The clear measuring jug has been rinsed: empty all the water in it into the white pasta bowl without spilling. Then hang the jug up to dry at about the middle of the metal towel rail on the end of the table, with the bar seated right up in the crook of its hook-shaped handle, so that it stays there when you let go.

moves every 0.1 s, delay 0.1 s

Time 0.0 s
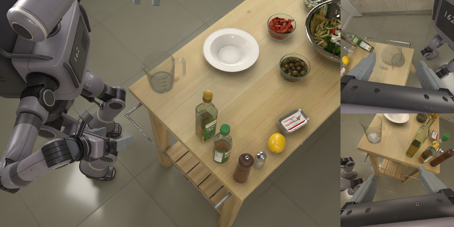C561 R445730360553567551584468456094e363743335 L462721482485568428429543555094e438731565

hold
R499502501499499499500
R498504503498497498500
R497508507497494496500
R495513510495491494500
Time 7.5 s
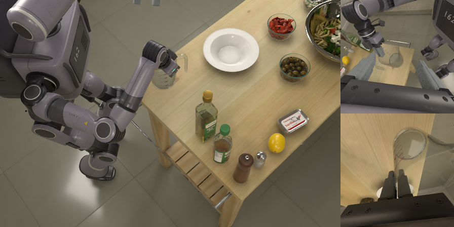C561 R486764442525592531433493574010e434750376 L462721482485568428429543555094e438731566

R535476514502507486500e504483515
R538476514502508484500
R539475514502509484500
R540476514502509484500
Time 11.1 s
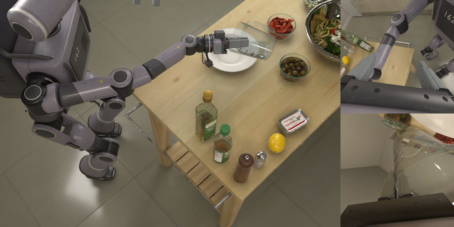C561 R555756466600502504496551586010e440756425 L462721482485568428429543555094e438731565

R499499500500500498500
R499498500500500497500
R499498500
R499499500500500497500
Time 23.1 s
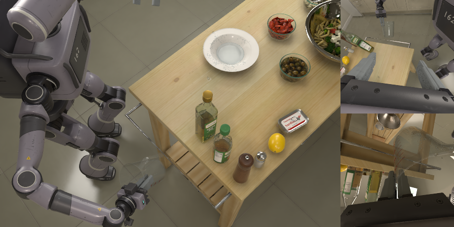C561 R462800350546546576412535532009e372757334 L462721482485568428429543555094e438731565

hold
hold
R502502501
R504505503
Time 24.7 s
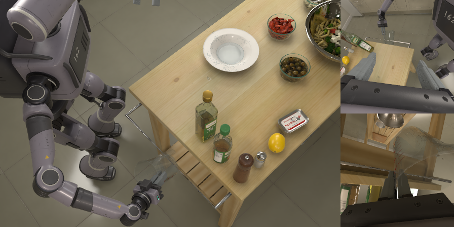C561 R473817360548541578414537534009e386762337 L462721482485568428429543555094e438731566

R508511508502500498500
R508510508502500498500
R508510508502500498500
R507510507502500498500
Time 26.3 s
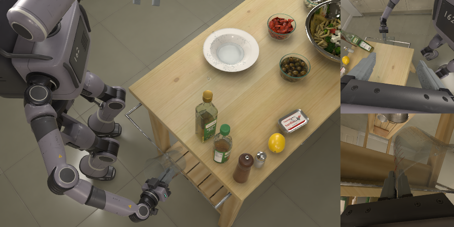C561 R480826366551533580416541536009e394770341 L462721482485568428429543555094e438731565

R501503501
R501503501
R502502502
R502502502
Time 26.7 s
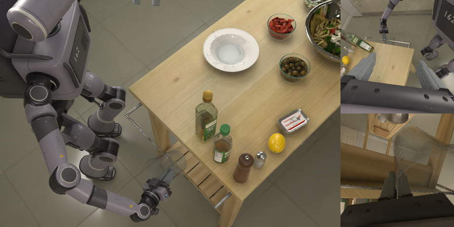C561 R481827366551533580416541536009e395771342 L462721482485568428429543555094e438731565

R500500500
hold
hold
hold
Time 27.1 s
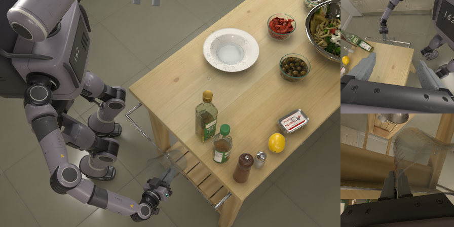C561 R481828366551533580416541536009e396771342 L462721482485568428429543555094e438731565

hold
hold
hold
hold
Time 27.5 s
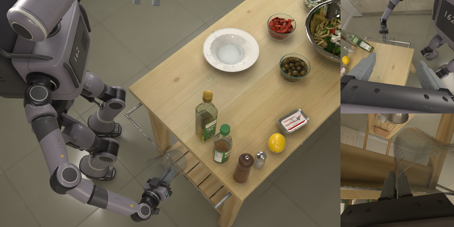C561 R481828366550533580416541536009e396771342 L462721482485568428429543555094e438731565

R500499500500500500533
hold
hold
hold
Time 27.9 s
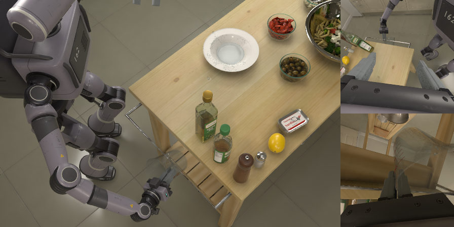C561 R481827366551533580416541536009e395771342 L462721482485568428429543555094e438731565

hold
R499501500
hold
R498499497
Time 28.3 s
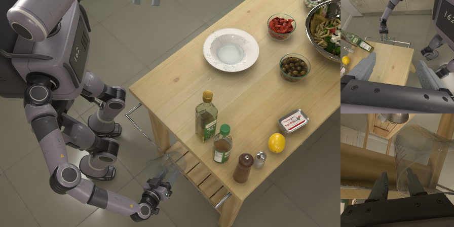C561 R481827366551533580416541536042e395771342 L462721482485568428429543555094e438731565

R496496494
R492492489
R488489484500500500520
R484485481
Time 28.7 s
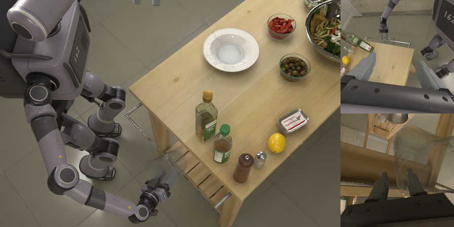C561 R479826364550533580416541536042e393770341 L462721482485568428429543555094e438731565

R481482480500499500540
R477478480500499500540
R475475480500500500540
R474473481500500500512
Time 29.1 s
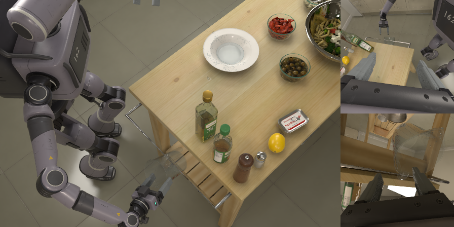C561 R470818356550533580416541536082e385765337 L462721482485568428429543555094e438731565

R474474483
R479478487
R485485491
R492492495
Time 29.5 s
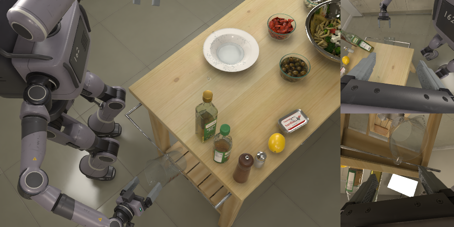C561 R459807349551533580416541536094e373759335 L462721482485568428429543555094e438731566

hold
hold
hold
hold
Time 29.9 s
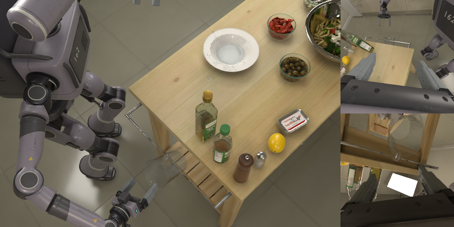C561 R457805347550533580416540536094e371758334 L462721482485568428429543555094e438731565

hold
R500500500
hold
hold
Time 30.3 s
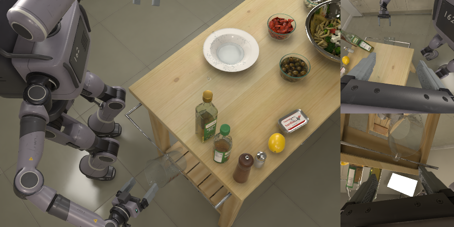C561 R457805347550533580416540536094e371758334 L462721482485568428429543555094e438731565

hold
hold
hold
hold
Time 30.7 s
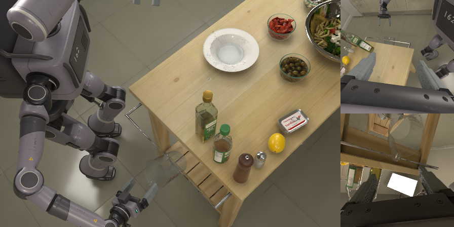C561 R457805347550533580416540536094e371758334 L462721482485568428429543555094e438731565

hold
hold
hold
hold
